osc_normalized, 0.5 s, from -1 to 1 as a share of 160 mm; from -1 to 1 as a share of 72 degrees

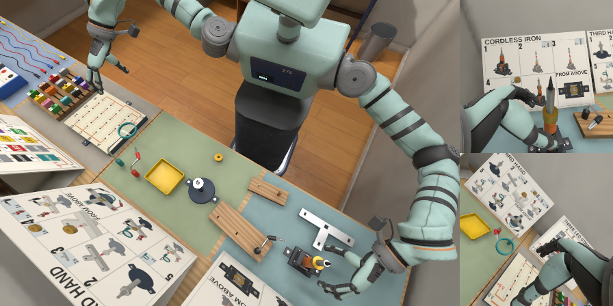R 443 -419 238, 0 0 -100, 98 -21 0, 81, tips 13 -10 103, 18 89 104, 3 90 105. L 649 303 129, 6 -64 -77, -100 -10 0, 66, tips 13 1 105, 20 -78 105, 5 -78 105. Base. Camera 719 95 694, -40 -20 -90, -42 91 -2

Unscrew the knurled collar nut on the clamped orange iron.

[0.000, 0.000, 0.000, 0.000, 0.000, 0.000, -1.00, 0.000, 0.000, 0.000, 0.000, 0.000, 0.000, 0.000, 0.000, 0.000, 0.005, -0.072, -0.001, 0.000, 0.000, 0.000, 0.11, 0.001, -0.058, 0.000, 0.000, 0.057, 0.003, 0.000, 0.062, 0.001, 0.000, 0.000, 0.000]
